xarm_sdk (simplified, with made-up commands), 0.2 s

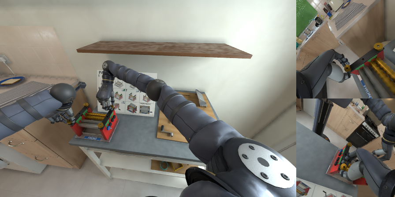R 601 -100 142, 0 1 -100, -71 70 1, 21, tips 16 26 125, 24 61 126, 6 62 126, -10 40 66, -22 39 59. L 614 109 143, 0 0 -100, -70 -71 0, 21, tips 15 -26 125, 24 -62 126, 7 -64 126, -10 -40 66, -21 -39 59. Base. Head -33 39. Camera 122 -47 547, 65 -43 -63, -55 -84 0
right.set_servo_cartesian([601.2, -100.4, 142.2, 179.7, 0.1, -134.7])
right.set_gripper_position(186)
right.move_thumb(15.5, 25.6, 124.5)
right.move_index(23.9, 61.3, 125.7)
right.move_middle(6.4, 61.9, 125.6)
right.move_ring(-9.9, 39.8, 66.1)
right.move_little(-21.5, 39.2, 59.2)
left.set_servo_cartesian([613.9, 109.3, 142.7, -180.0, 0.1, -44.8])
left.set_gripper_position(190)
left.move_thumb(15.0, -26.4, 124.6)
left.move_index(23.8, -62.2, 126.0)
left.move_middle(6.6, -63.5, 125.8)
left.move_ring(-9.7, -40.3, 66.2)
left.move_little(-21.3, -39.2, 59.3)
base.move(0.0, 0.0, 0.0)
head.move(-33.4, 38.8)

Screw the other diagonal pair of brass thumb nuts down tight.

right.set_servo_cartesian([601.6, -101.1, 142.2, 179.9, 0.0, -134.9])
right.set_gripper_position(36)
right.move_thumb(15.5, 34.8, 122.5)
right.move_index(23.2, 57.9, 124.8)
right.move_middle(6.4, 58.8, 124.1)
right.move_ring(-9.9, 39.8, 63.1)
right.move_little(-21.0, 39.2, 56.7)
left.set_servo_cartesian([613.4, 108.6, 142.6, -180.1, 0.2, -44.9])
left.set_gripper_position(38)
left.move_thumb(15.1, -33.5, 123.0)
left.move_index(23.2, -58.7, 124.3)
left.move_middle(5.7, -58.6, 123.9)
left.move_ring(-9.7, -40.3, 63.6)
left.move_little(-21.3, -39.2, 57.3)
head.move(-33.2, 38.8)
